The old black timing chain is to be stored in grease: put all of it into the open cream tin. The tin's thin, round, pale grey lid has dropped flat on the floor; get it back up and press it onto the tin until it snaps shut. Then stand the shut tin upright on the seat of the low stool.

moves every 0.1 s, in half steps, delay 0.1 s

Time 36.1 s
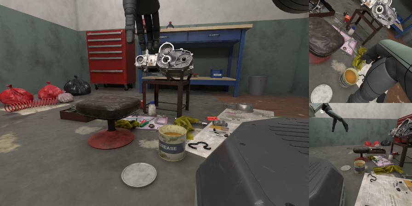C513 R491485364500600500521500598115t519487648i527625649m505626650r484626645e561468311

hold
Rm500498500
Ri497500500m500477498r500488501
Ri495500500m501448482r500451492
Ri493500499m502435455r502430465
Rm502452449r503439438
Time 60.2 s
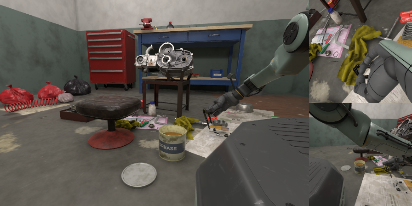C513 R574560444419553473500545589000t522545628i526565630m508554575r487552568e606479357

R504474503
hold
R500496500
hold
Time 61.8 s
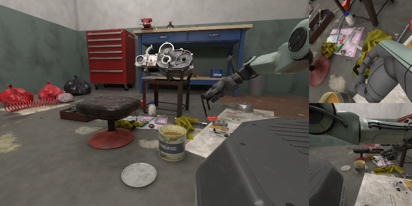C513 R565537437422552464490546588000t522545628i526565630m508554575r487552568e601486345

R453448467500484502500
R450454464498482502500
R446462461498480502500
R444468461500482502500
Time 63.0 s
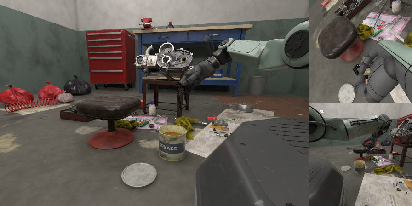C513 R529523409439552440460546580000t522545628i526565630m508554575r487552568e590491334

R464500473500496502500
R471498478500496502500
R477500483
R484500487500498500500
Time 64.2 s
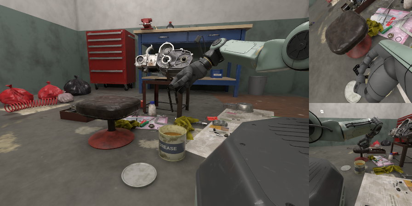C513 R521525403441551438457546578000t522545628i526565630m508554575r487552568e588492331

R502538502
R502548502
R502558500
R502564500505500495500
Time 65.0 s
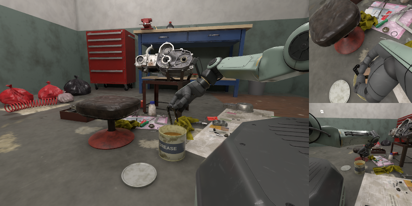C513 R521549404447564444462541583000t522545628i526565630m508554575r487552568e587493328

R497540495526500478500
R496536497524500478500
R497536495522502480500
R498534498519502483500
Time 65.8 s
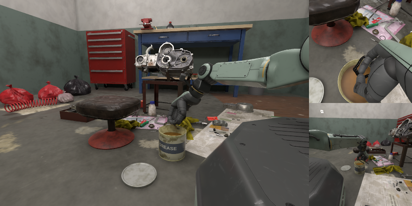C513 R521565404466587465470526592000t522545628i526565630m508554575r487552568e587495318

hold
hold
hold
hold
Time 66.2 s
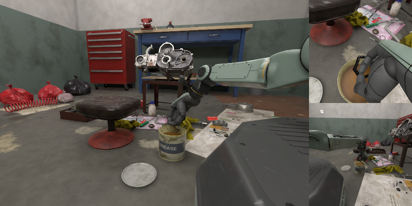C513 R521565404466587465470525592000t522545628i526565630m508554575r487552568e586495319

R500490498
R500482498498500502500
R501472496493500505500
R501464496488500510500
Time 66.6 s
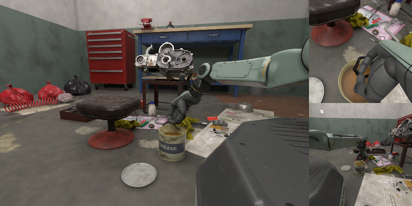C513 R521562403465586463470527591000t522545628i526565630m508554575r487552568e587495318

R501460494483500517500
R502458490478500522500
R502456488475500524500
R502458488475498524500
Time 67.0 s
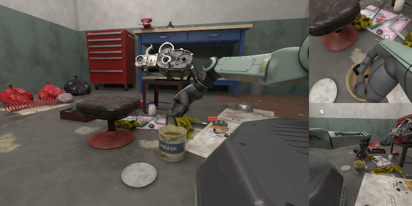C513 R521552400452573451466536587000t522545628i526565630m508554575r487552568e588494321

R501462486475498524500
R499462484476500522500
R499466482478500518500
R499468482483500515500
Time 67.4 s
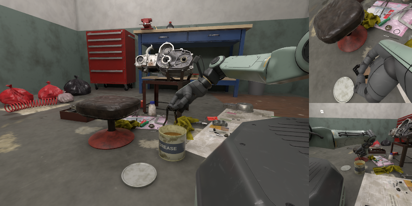C513 R520543396442554439459544580000t522545628i526565630m508554575r487552568e589494323

R501476486488500510500
R500482490493498507500
R499490494
hold
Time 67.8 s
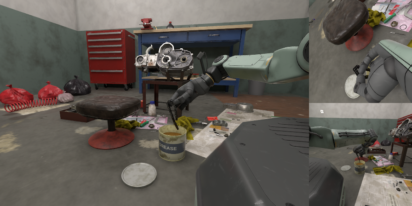C513 R520538394439547436456547576000t522545628i526565630m508554575r487552568e589494323

hold
hold
hold
hold
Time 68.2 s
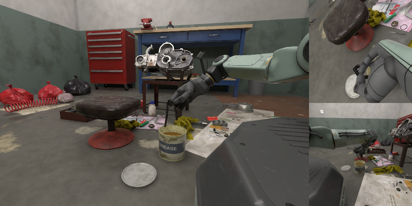C513 R520538394440547436456547576000t522545628i526565630m508554575r487552568e589494323

R500508502
R501518506
R500528510
R500536512
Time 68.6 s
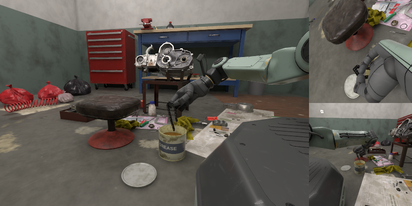C513 R520542395440547436455547576000t522545628i526565630m508554575r487552568e589494325

R499544514
R499548516
R499546514
R500540512
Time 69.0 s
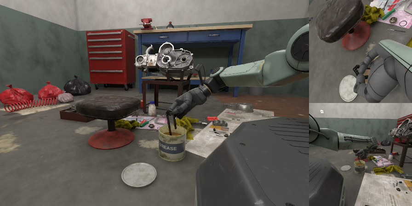C513 R520552398440547435455547576000t522545628i526565630m508554575r487552568e588492330

R500530510
R500520508
R501510504
hold
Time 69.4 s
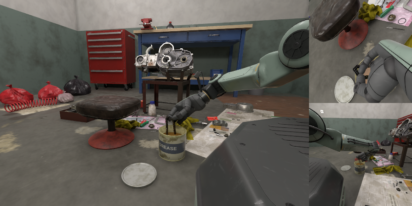C513 R520557400440547436455547576000t522545628i526565630m508554575r487552568e587491334

R500500500
hold
hold
Rt500505498i500494497
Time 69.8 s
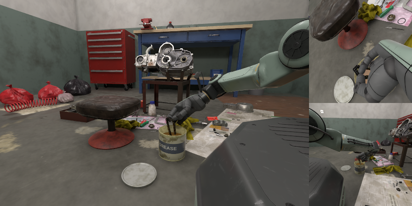C513 R520558400440547436456547576000t522545628i526565630m508554575r487552568e587491334

Rt500502499i500498499
Rt500499500i501500500
Ri501501500
Rt500498500
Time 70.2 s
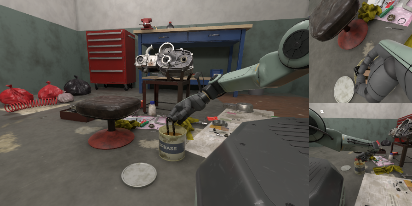C513 R520558400440547436456547576000t522545628i526565631m508554575r487552568e587491333

Rt500497500i499504500m500499502r500499502
Rt500494501i498507500m500499507r500498506
Rt500491501i498510500r500497508
Rt500489501i498511500m500500507r500498508
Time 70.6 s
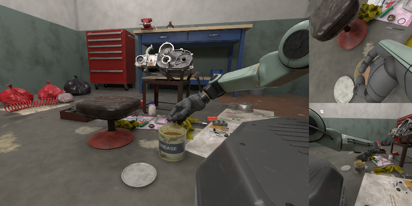C513 R520557400440547436456547576005t522539628i524572631m508553581r487550573e587491333

Ri498509500m499500507r500499506
Rt500496500i499505500m499500506
Rm500500504r500500502
Rm500500502
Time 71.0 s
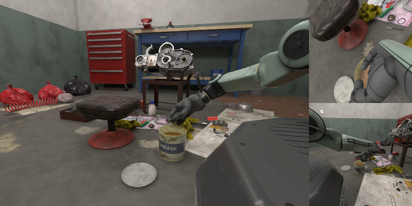C513 R520557400440547436456547576017t522531629i523581631m508553589r487549579e587491333

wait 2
R495494495502498500500t501497500i500503500
R488490490506494501500t500493501i499507500
R485486485508492501500t499491502i498509501
R481484482512488502500t496490508i498510507
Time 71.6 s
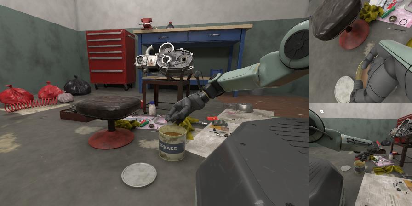C513 R518556398441549436453544576023t522527629i522586631m508553589r487549579e587492331

R478484478516484503500t496489513i498509512
R476482477518480501500t498489515i498511516
R474482477522478502500t501491511i500506511
R474484477524476504500t503493506i500508506
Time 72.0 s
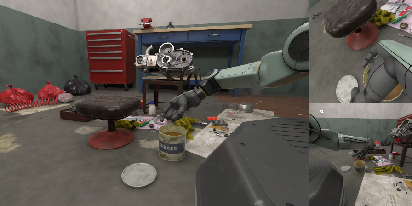C513 R514552393449557435443534575045t518513644i519600646m508553589r487549579e586493328

R476488477524476504500
R476490477524476504500
R478492478524474504500t500498501
R479494480524474502500
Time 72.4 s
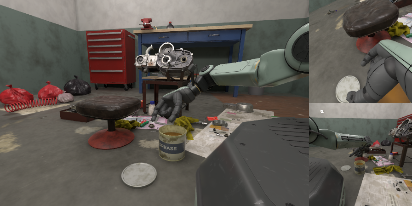C513 R509550388459567438428518567052t521508648i520606650m508553589r487549579e585493326

R479494482526476503500t498499500
R479496480524476504500
R479500480524474504500
R481502480524474504500
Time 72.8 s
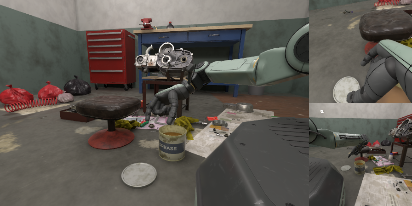C513 R504550384469578445416505554053t520507649i520606650m508553589r487549579e583493324

R481502480524476504500
R481502480524476502500
R481504480526476503500
R481506480526476505500
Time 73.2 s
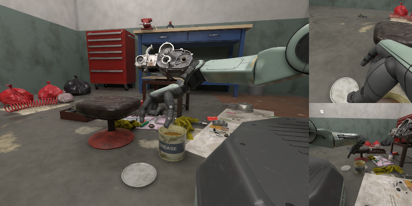C513 R501551380477587456407494537054t519507648i520606650m508553589r487549579e582494322

R482510478524476504500
R482510478524474502500
R482512478524474502500
R480514478524476504500
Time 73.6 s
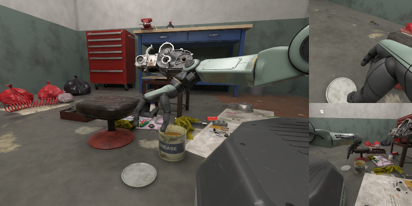C513 R497553376482594470402486516054t519507648i520606650m508553589r487549579e582494321

R480518478524476504500
R480520476524476504500
R482522476522478502500
R484522479520480502500
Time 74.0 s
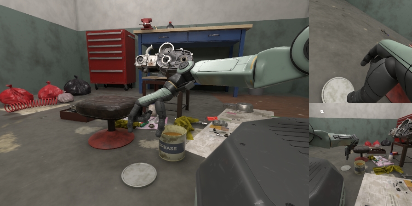C513 R492558372484597484402483495054t519507648i520606650m508553589r487549579e581494319

R483522481518484503500
R485520483514486503500
R488518488510490502500
R491514492506494501500
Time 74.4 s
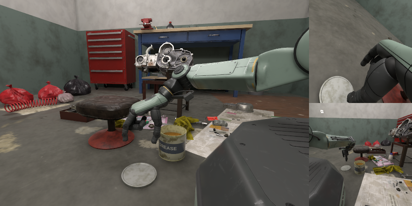C513 R489563368484599495403483480054t519507648i520606650m508553589r487549579e580494317

R495508495504496501500
hold
hold
hold
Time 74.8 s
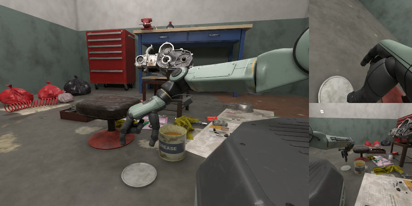C513 R488564367484599497404483478054t519507648i520606650m508553589r487549579e580494317

Rt500494501i500508499m500501506r500500502
Rt499478498i502525493m499514526r499501515
Rt498464490i505535486m497553545r497530547
Rt502459479i507539479m498586535r494582550
Rt502471481m499588510r497601526
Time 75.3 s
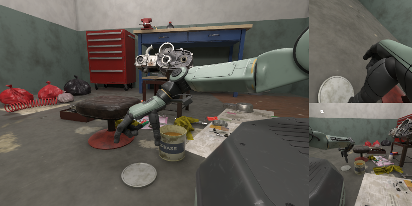C513 R488564367484599497404483478115t519472640i524640637m506599635r484576627e580494317

Rt500485487i503515489r500580496
Rt500491492
Rt500497496m500506496r501511493
Rt500499498m500502499
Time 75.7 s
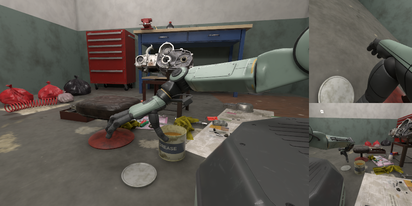C513 R488564367483599497404483478115t519457627i527655626m505655627r483655623e580494317

hold
hold
R500510500t500504503i500496504m500496504r500497504
R500522500502500498500t500507506i500493507m500493507r500493507
R500534500505500495500t500510509i500490509m500490509r500490509
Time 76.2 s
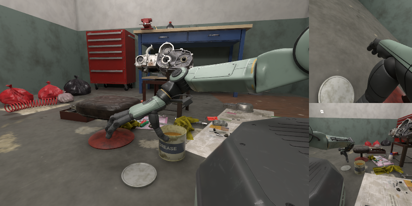C513 R488566367484599497404483478115t519458627i527654628m505654629r483655624e579494318

R500544502506502491500t500511509i500489509m500489509r500489509
R500558502508502489500t500510508i500494505m500494505r500495504
R500568502512500488500t500502502i500495504m500495504r500496504
R500572502512500488500i500496503m500496503r500496503
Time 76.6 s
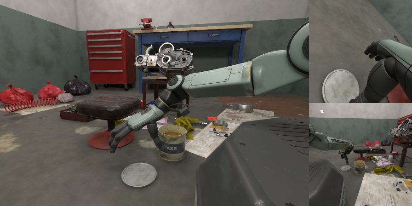C513 R488577368491600502403492478115t519471638i527643637m505643638r483644633e576493320

R500570500508500491500t500498498
R502560502505500495500t500501500
R502548502t500502501
R500534500t501501501
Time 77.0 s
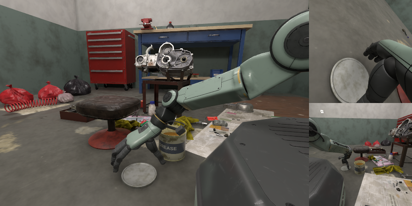C513 R488592369497600507403499478115t519470637i527639640m505639641r483640636e570491325

R500524500t500502501i500498501m500499500
R500514500i501500500m500501500
Rt500502501m500499500
Rt501501501i500501500m500501500
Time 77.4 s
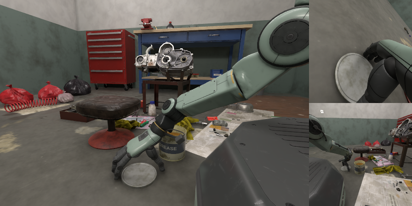C513 R488596369497600508403499478115t519472639i527638640m506639641r483640636e568490326

hold
Rt500502501i500499501m500499501r500499501
Rt500505503i500496503m500495504r500496503
Rt500509505i500492505m500492506r500493505
Rt500511507i500492505m500489507r500490507
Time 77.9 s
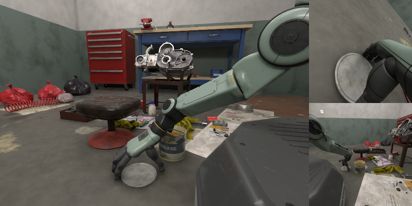C513 R488596369496600508403498477115t520475641i527636643m506638644r484637639e569490326

Rm499493503r500496503
Ri500495503m499491503r500495503
Rt499511504i500496502
Rt499515505i500494503m500491503
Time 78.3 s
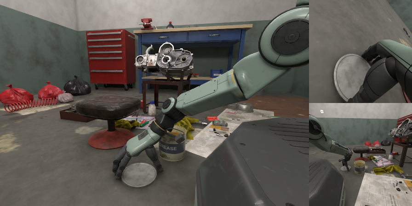C513 R488595369496600508403498477115t520477644i527630647m506636646r484630644e569490326

Ri500494502m500491503
Rt500512503i500495501
Rt500509503
Rt500506502i500499500m499494501r500494501
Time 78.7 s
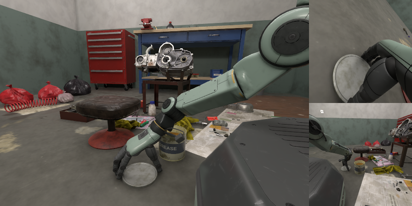C513 R488595369496600508403498477115t520480645i527628647m506634647r484629644e569490326

Rt500509503i500499501m499493502
R502508498t500513504i500496502m499492502
R504502499t500512504i500496501
R504492499t500510504i500497501m500493502
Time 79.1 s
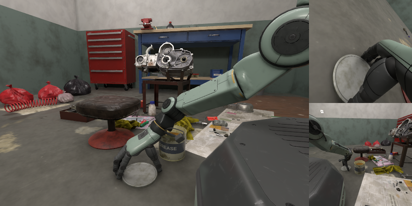C513 R488595369496600508403498477115t520483646i527628648m505631648r484623645e569490326

R502478498t500507503i500498501m501497501
R500464500t500504501
R498456500
R500452500t500502501
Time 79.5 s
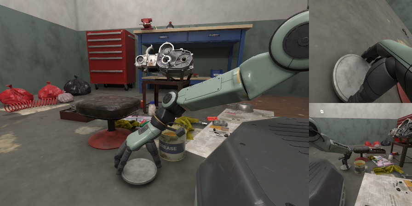C513 R488588369497600508403499477115t519485647i528630647m506628649r484623645e573492322

R500454500i499497501
R500462500
R500470500m499500500
R500478500t500503501
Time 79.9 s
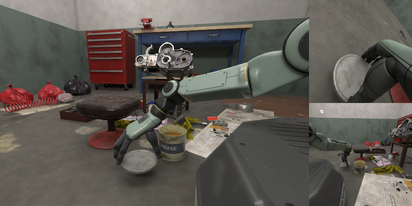C513 R488579369497600508403499478115t519484646i527629647m506628649r484623645e576493319

R500490500
hold
hold
R500488500500502500500
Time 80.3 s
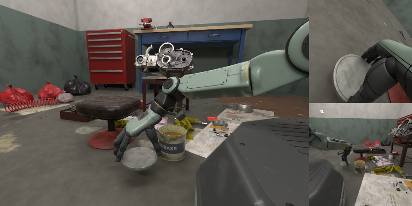C513 R488578369497600508403499478115t519484646i527629647m505628649r484623645e576493318

R502476500500504500500
R502464502500506500500
R501452504500508500500
R505438505500510500500
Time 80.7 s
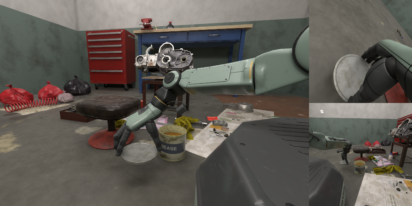C513 R489570369497600508402499482115t519484646i527629647m505628649r484623645e579494316

R510428510500512500500
R524424525500516500500
R537430540498520500500
R551448556498524500500
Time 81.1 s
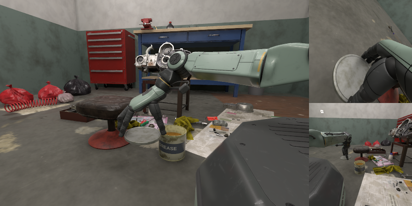C513 R494554374497600508400498494115t519484646i527629647m505628649r484623645e583495313

R563470567500524498500
R568486570500522498500
R568494572500522500500
R563498567500520500500
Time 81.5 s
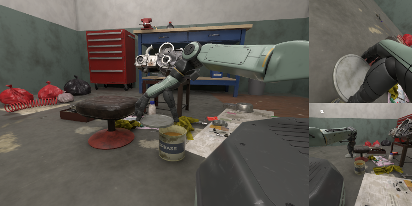C513 R508549389498600508401497512115t519484646i527629647m505628649r484623645e586495314

R556500559500518498500
R548500550500514498500
R539500542500512498500
R527500531502508498500
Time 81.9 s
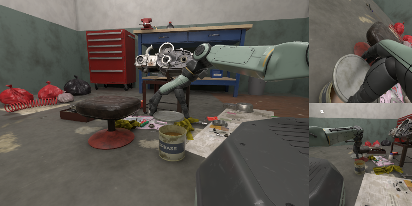C513 R519549400500600507403498523115t519484646i527629647m505628649r484623645e587495316

R518500522502506498500
R510498510
hold
R500500500
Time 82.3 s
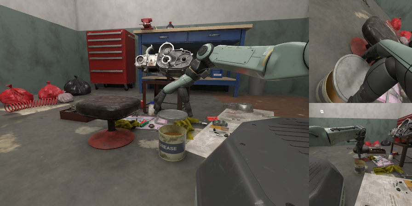C513 R521548403500600508403498526115t519484646i527629647m505628649r484623645e587495317

hold
hold
R500506502
R498514502498500498500
R497522504
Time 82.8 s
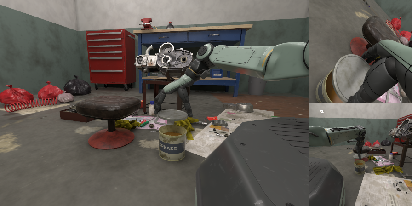C513 R521550404501600508403499526115t519484646i527629647m505628649r484623645e586495318

R497528504499500496500
R497534504499500494500
R497536504499500494500
R500536502
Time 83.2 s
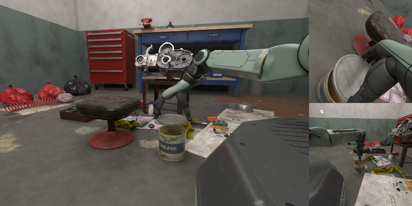C513 R521556404505600507403503526115t519484646i527629647m505628649r484623645e585494320

R500532502
R500528500500500500500
R500522500
R500520498
